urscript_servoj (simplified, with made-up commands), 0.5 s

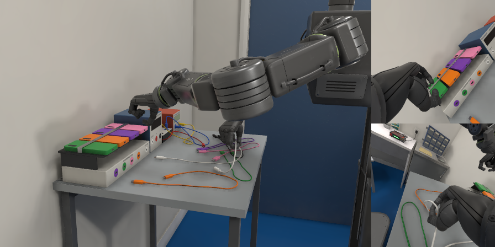R joints 51 48 -86 129 49 -46 24, 320 -21 900, -16 12 -98, 45 89 4, 0, tips 14 35 91, 16 42 92, 6 37 54, -8 36 48, -18 35 44. L joints 65 56 -80 115 19 -44 65, 576 152 1013, 40 -14 -91, -86 29 -42, 6, tips 14 -26 90, 15 -52 91, 5 -36 62, -8 -34 56, -18 -33 50. Torso joints 783. Base. Camera 176 1079 1255, 26 -93 -24, -96 -27 1
right: servoj([0.8880, 0.8357, -1.5085, 2.2591, 0.8557, -0.8087, 0.4231])
right: rq_move(255)
right: set_thumb([0.014, 0.035, 0.091])
right: set_index([0.016, 0.042, 0.092])
right: set_middle([0.006, 0.037, 0.054])
right: set_ring([-0.008, 0.036, 0.048])
right: set_little([-0.018, 0.035, 0.044])
left: servoj([1.1323, 0.9767, -1.4015, 2.0059, 0.3319, -0.7754, 1.1426])
left: rq_move(236)
left: set_thumb([0.014, -0.026, 0.090])
left: set_index([0.015, -0.052, 0.091])
left: set_middle([0.005, -0.036, 0.062])
left: set_ring([-0.008, -0.034, 0.056])
left: set_little([-0.018, -0.033, 0.050])
set_torso([0.783])
set_base([0.000, 0.000, 0.0000])

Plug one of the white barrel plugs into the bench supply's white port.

right: servoj([0.7092, 0.7537, -1.5658, 2.1415, 0.6507, -0.7255, 0.4291])
right: rq_move(254)
right: set_thumb([0.015, 0.041, 0.088])
right: set_index([0.018, 0.036, 0.088])
right: set_ring([-0.008, 0.035, 0.049])
right: set_little([-0.018, 0.034, 0.044])
left: servoj([1.1323, 0.9761, -1.4017, 2.0048, 0.3320, -0.7749, 1.1423])
left: rq_move(235)
left: set_middle([0.005, -0.036, 0.063])
left: set_ring([-0.008, -0.035, 0.056])
left: set_little([-0.017, -0.033, 0.051])
set_base([0.000, 0.000, 0.0003])
